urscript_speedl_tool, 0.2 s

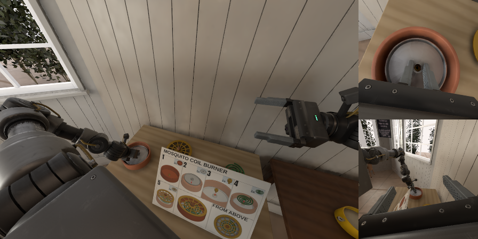R 224 205 261, -93 7 35, 32 -30 90, 110. L -273 646 446, 13 85 52, 97 0 -24, 23. Camera 693, 0 64 77, 100 0 0

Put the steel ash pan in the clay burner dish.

speedl(in_tool([0.000, 0.000, 0.000, 0.00, 0.00, 0.00]), a=5) # right
rq_move(0) # right
speedl(in_tool([-0.017, 0.005, 0.019, 0.00, 0.00, 0.00]), a=5) # left
rq_move(255) # left
